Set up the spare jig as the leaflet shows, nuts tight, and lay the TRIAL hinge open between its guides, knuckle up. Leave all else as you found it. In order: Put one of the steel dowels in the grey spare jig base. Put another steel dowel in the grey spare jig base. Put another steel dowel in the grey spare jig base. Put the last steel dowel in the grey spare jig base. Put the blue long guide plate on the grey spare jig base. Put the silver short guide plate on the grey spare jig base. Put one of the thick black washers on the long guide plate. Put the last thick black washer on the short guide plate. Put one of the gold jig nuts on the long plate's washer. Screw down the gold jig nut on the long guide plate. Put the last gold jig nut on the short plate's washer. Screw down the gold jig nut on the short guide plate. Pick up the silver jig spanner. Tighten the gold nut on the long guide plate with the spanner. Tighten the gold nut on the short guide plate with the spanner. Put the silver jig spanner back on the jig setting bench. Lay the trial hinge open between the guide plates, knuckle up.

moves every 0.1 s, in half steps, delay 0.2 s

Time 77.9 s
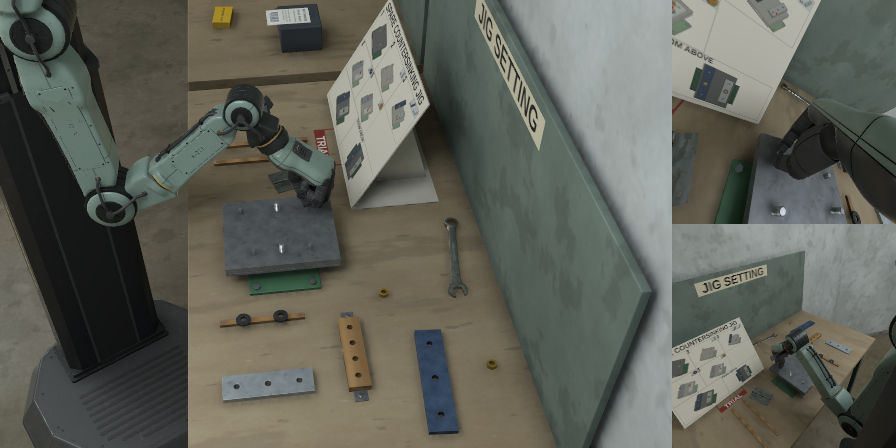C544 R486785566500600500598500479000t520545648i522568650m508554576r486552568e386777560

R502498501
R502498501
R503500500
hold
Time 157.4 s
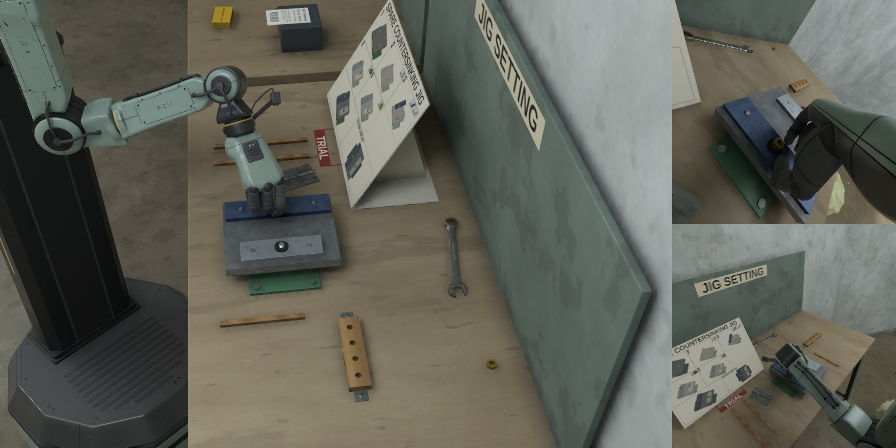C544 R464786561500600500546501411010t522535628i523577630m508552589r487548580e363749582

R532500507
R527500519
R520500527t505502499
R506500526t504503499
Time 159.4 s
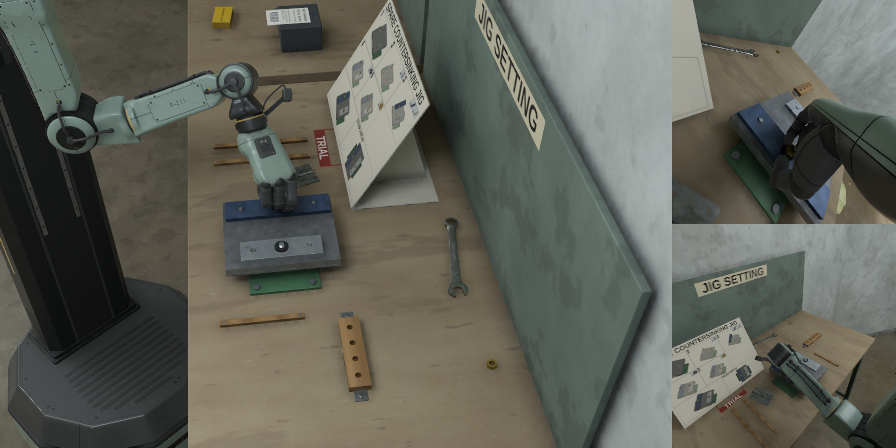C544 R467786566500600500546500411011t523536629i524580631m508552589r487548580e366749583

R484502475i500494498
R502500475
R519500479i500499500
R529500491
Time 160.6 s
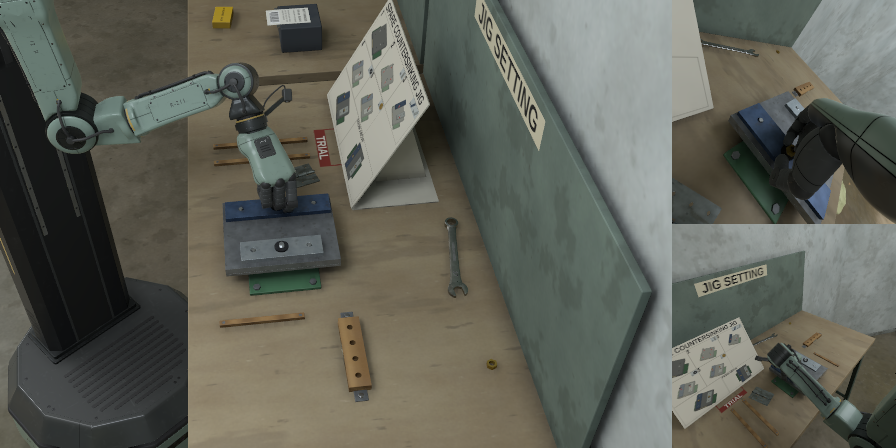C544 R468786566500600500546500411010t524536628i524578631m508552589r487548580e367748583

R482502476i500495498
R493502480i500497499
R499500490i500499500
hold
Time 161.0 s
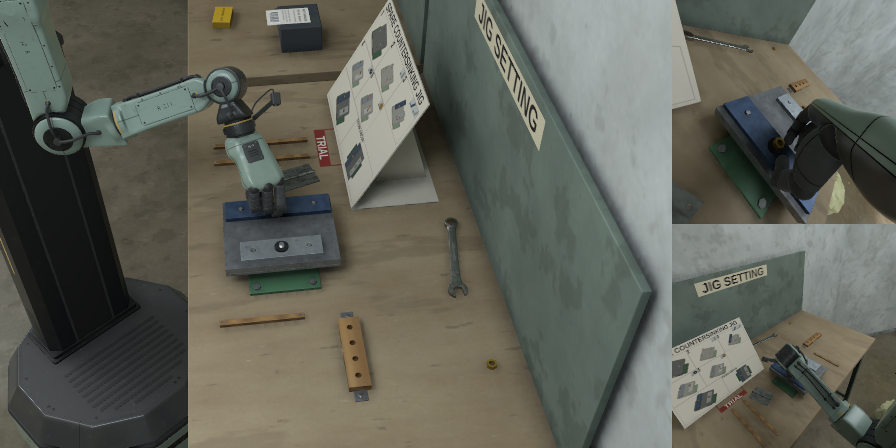C544 R463787562500600500546501411010t522536629i523577630m508552589r487548580e362749582

Ri500501500
R500500500
R509498495
R521494488
R529494494
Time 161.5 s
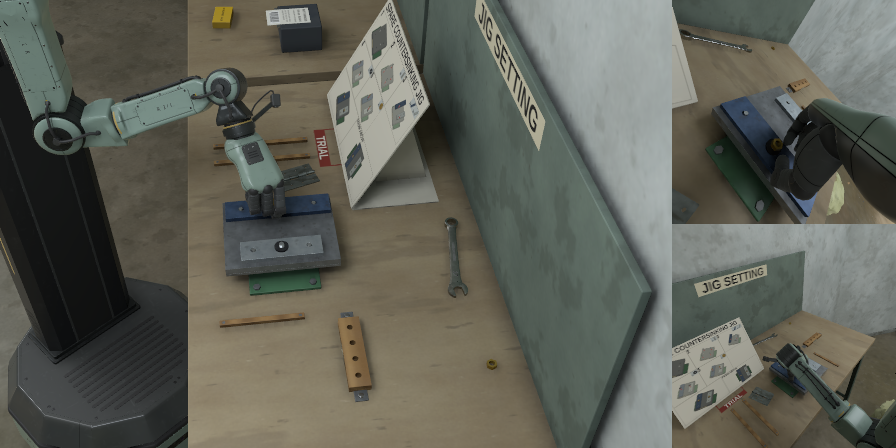C544 R464786561500600500546500411010t522536629i524577630m508552589r487548580e363749582

R532498507
R527498519499500498500
R522500526t506502499
R506502526t505502498
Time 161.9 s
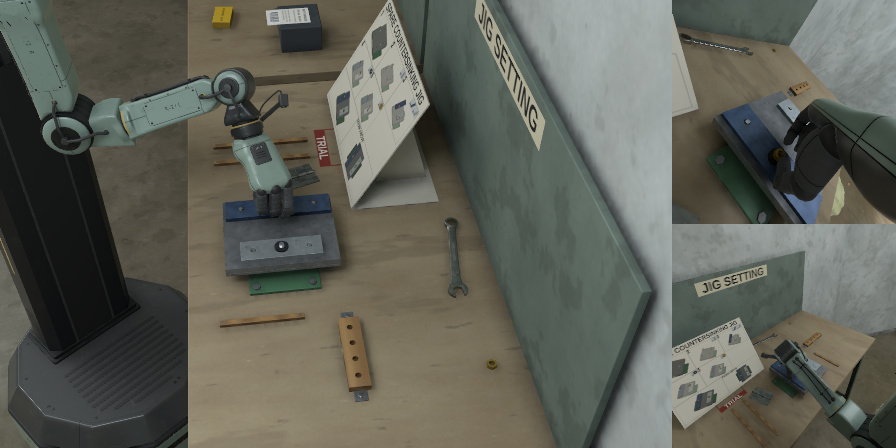C544 R468785561499600500546500411012t518534630i523577630m508552589r487548580e368748583

R484502521t502501499
R470500507t499500500
R465498493
R469500482i500496499
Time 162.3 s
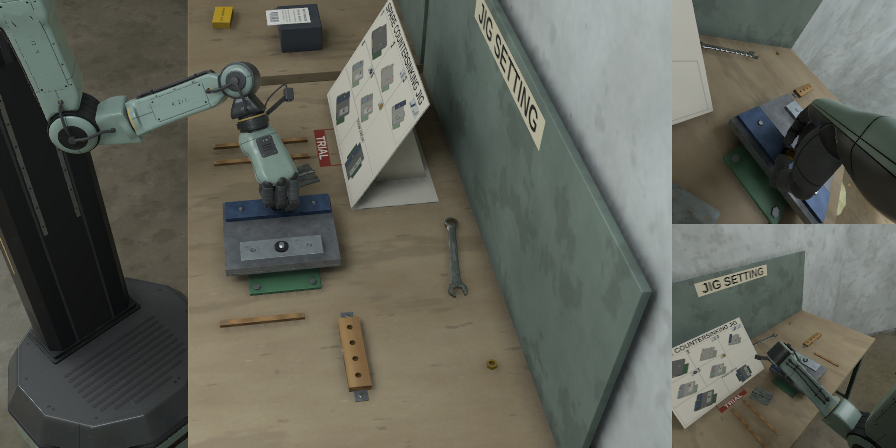C544 R469786566500600499546500411010t524536628i524577630m508552589r487548580e368748583

R484502475i500495499
R502502475i500496499
R519500479i500499500
R529500491
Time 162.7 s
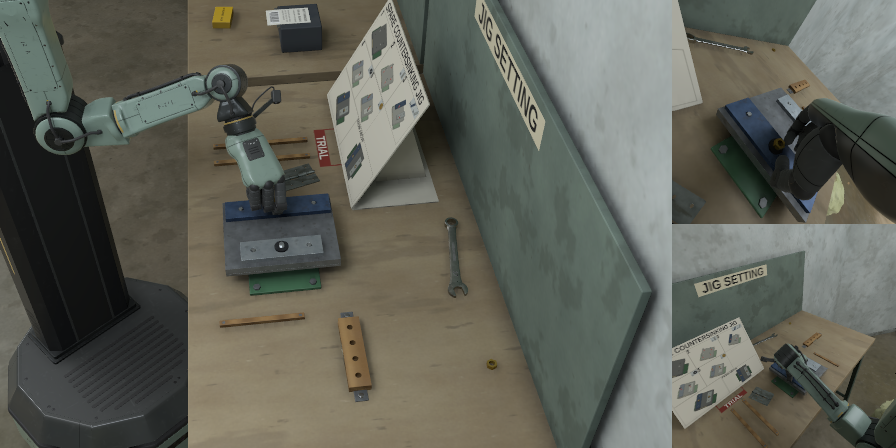C544 R464786562500600500546500411010t522536629i523577631m508552589r487548580e363749582

R532500507i500501500
R527500519t503502500
R522500526t506502499
R506502526t505502499
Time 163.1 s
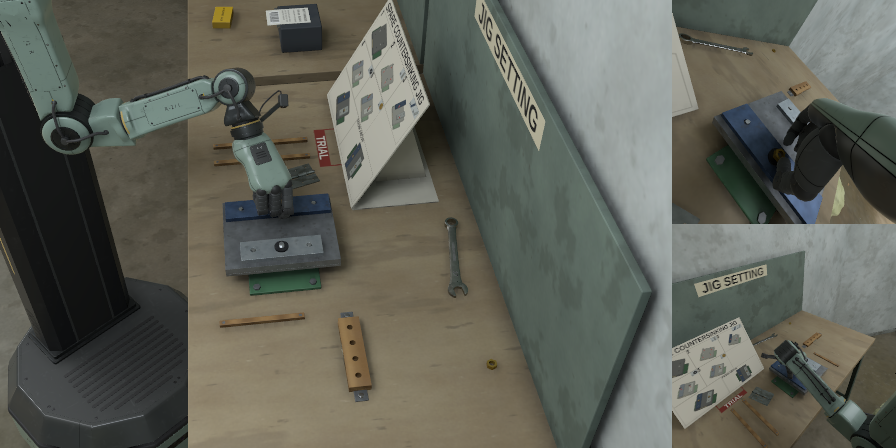C544 R468786561500600500546500411012t518534630i523577630m508552589r487548580e368748583

R484502521t502501499
R470498507t499500500
R465498493
R470500480i500497499
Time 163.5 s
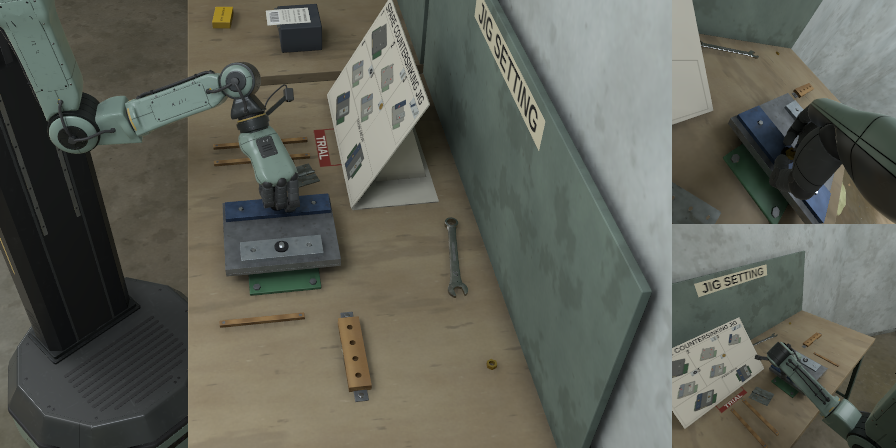C544 R468786566500600500546500411010t524536628i524578631m508552589r487548580e366749583

R484502475i500495498
R502500475i500496499
R519500479i500499500
R529500491
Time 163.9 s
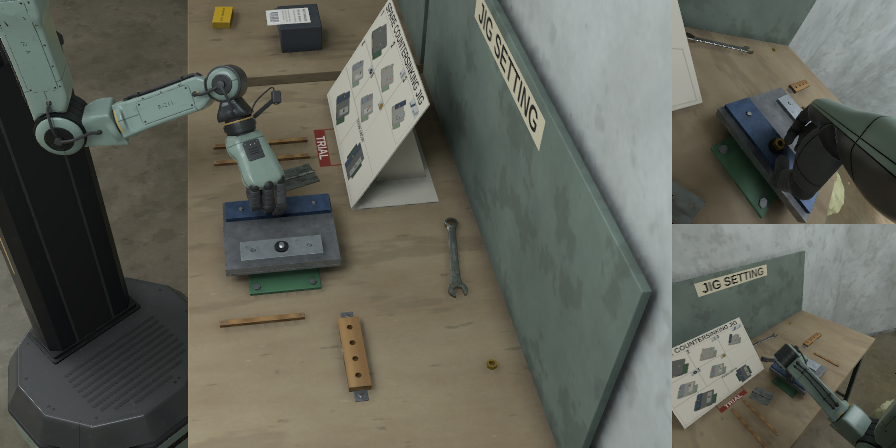C544 R464786562500600500546500411010t522536629i523577631m508552589r487548580e362749582

R532500507i500501500
R527500519
R522500529t506502499
R506502526
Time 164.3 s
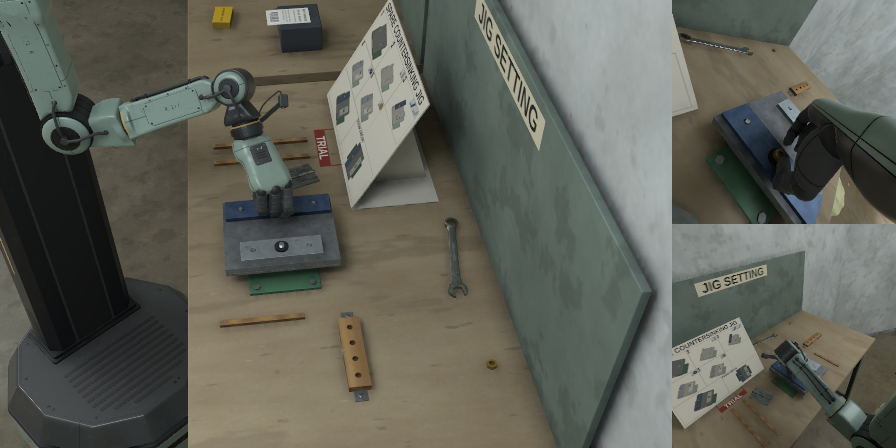C544 R468786561500600500546500411012t518534630i523577630m508552589r487548580e368748583

R486502520
R470500507t499500500
R465498493t499500500
R470500480
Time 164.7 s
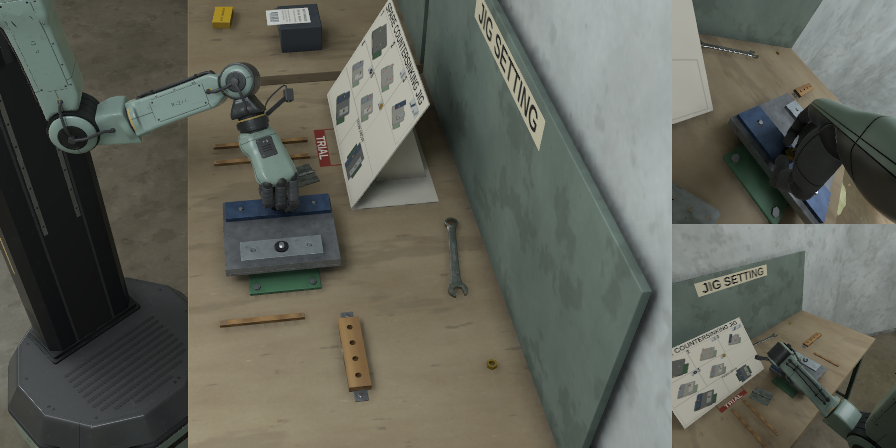C544 R468786566500600500546500411010t523536628i524578631m508552589r487548580e366749583

R484500475i500495498
R502500475i500496499
R519500479i500499500
R529500491
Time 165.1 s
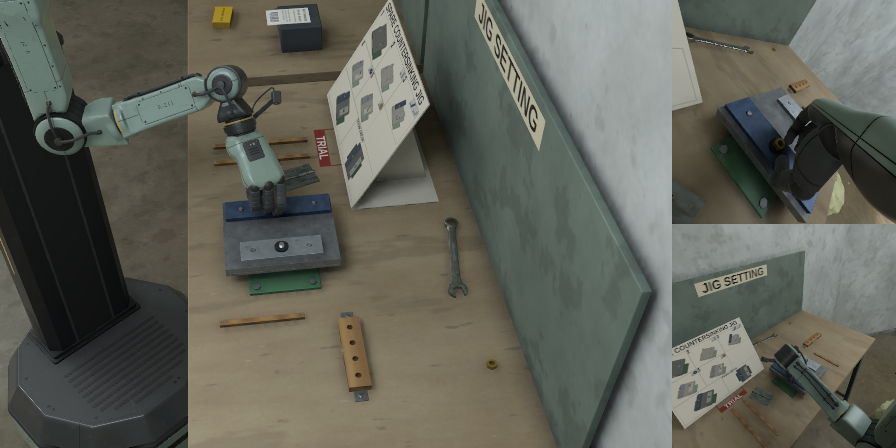C544 R464786562500600500546500411010t522536628i523578630m508552589r487548580e362749582

R532500507
R528500518i500501500
R522500529t506502499
R506502526t505503499
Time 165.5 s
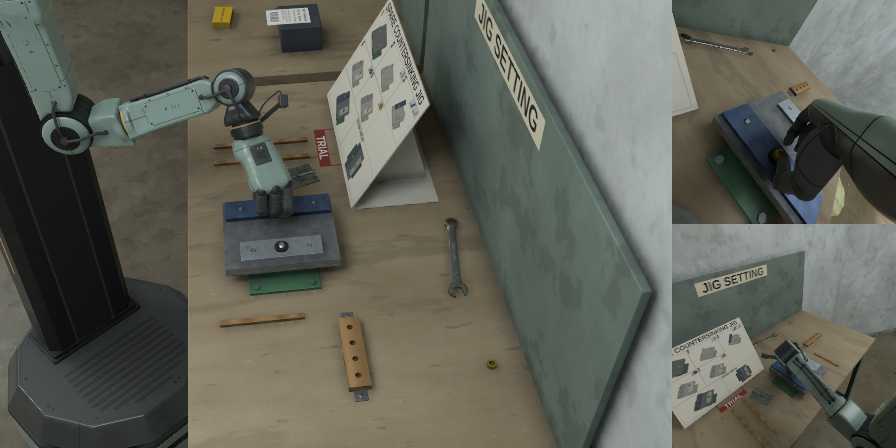C544 R468786561499600500546500411012t518534630i523576630m508552589r487548580e368748583

R484502519
R470500507t499500500
R465498496
R469500482i500496499
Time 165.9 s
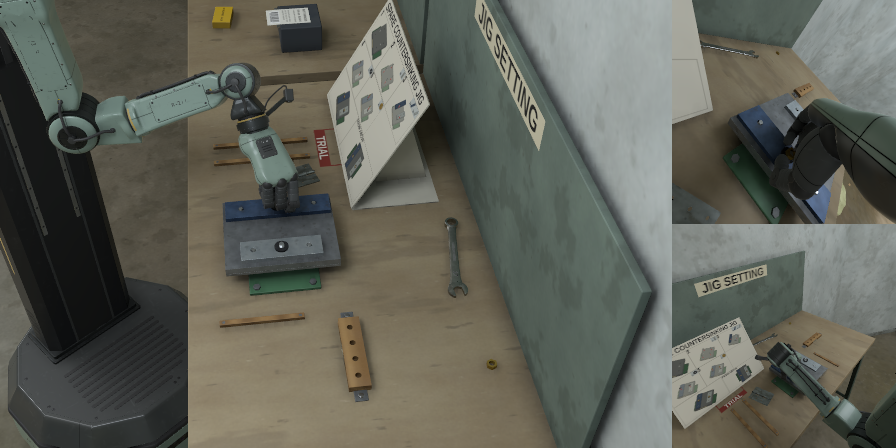C544 R468786566500600500546500411010t524536629i524579631m508552589r487548580e366749583

R484502475
R504500473i500496499
R519500479i500499500
R528500492
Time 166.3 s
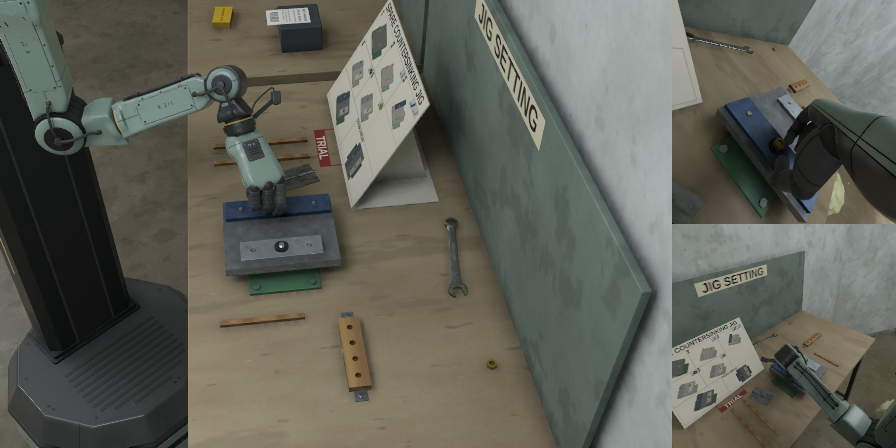C544 R464786562500600500546500411010t522536629i523577631m508552589r487548580e363749582

R532500507i500501500
R527500519
R522500529t506502499
R508502525t505502499
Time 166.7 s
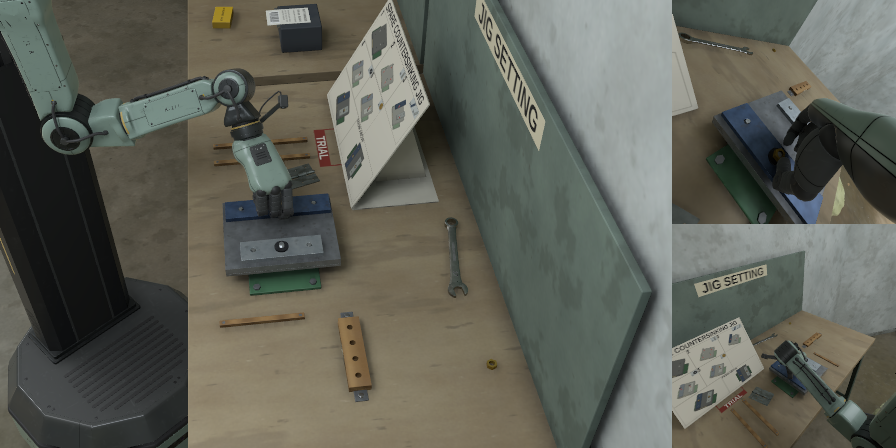C544 R468786561499600500546500411011t517534629i523576631m508552589r487548580e367748582

R486502520
R468500509t499500500
R464498494
R470500480
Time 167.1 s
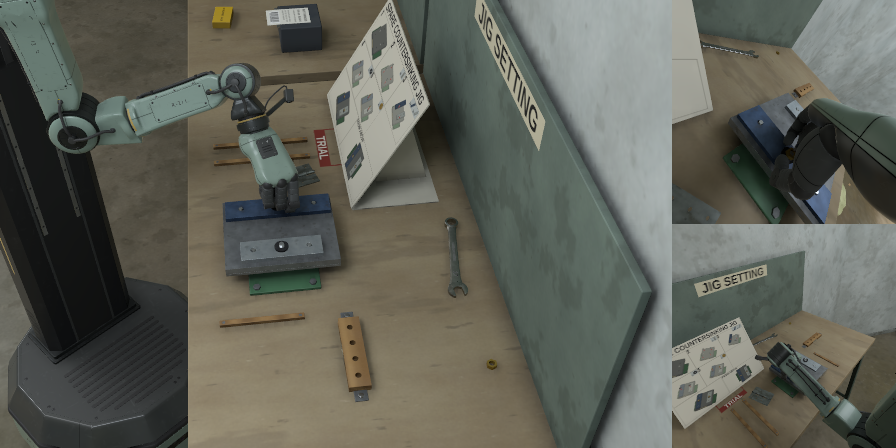C544 R469786566500600500546500411010t523536628i524577630m508552589r487548580e367748583

R484500475i500494498
R495500478
Ri500499500
hold
